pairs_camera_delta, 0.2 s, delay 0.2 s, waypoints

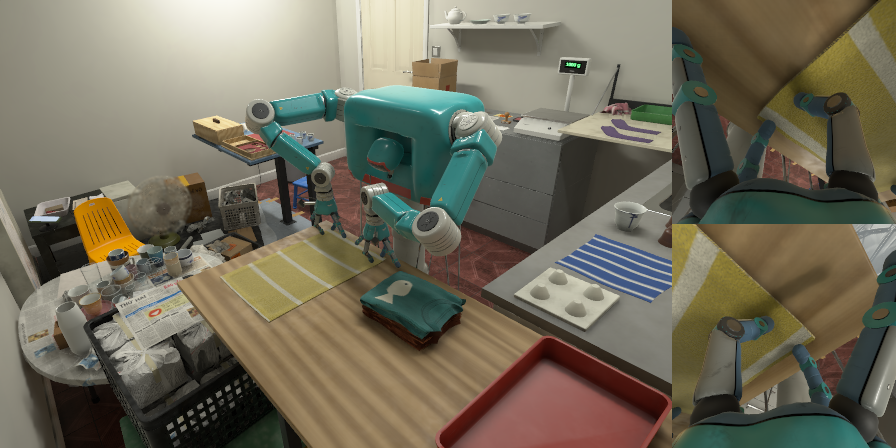R -30 20 1562, 6 88 46, 78 -33 53, 32, tips 0 -23 123, 96 0 109, 0 22 123, -96 0 109. L 132 105 1381, 7 89 45, -78 34 -53, 31, tips 0 22 123, 94 0 111, 0 -22 123, -96 0 108. Base. Camera 760, -7 -88 -46

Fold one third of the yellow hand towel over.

R: position x=+0 y=+4 z=+2 rotation rx=+0.2 ry=+0.2 rz=-0.4 grip=+1 thumb thumb_x=+0 thumb_y=-1 thumb_z=-1 index index_x=+0 index_y=+0 index_z=+1 middle middle_x=+0 middle_y=+0 middle_z=+0 ring ring_x=+0 ring_y=+0 ring_z=+0 | L: position x=+0 y=+4 z=+2 rotation rx=+0.3 ry=+0.1 rz=-0.3 grip=+1 thumb thumb_x=+0 thumb_y=+1 thumb_z=+0 index index_x=+3 index_y=+0 index_z=-3 middle middle_x=+0 middle_y=+0 middle_z=-1 ring ring_x=+1 ring_y=+0 ring_z=+1 | base forward=+0 left=+0 turn_left=+0.0
